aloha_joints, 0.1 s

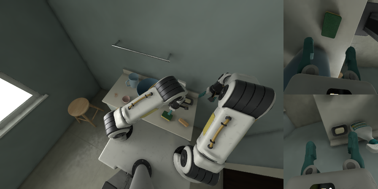R joints -6 33 -19 96 13 53 -19, 496 -254 1116, 0 0 -100, 0 100 0, 72. L joints -45 51 -9 101 15 29 107, 390 -74 955, 0 0 -100, -99 17 0, 72. Torso joints 812. Camera 6 27 1700, 48 22 -85, 41 -91 0
[-0.789, 0.891, -0.160, 1.755, 0.259, 0.511, 1.865, 1.00, -0.099, 0.575, -0.340, 1.676, 0.230, 0.930, -0.328, 1.00, 0.812]

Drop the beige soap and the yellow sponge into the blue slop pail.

[-0.788, 0.880, -0.161, 1.757, 0.254, 0.520, 1.868, 1.00, -0.102, 0.569, -0.342, 1.672, 0.228, 0.940, -0.325, 1.00, 0.787]
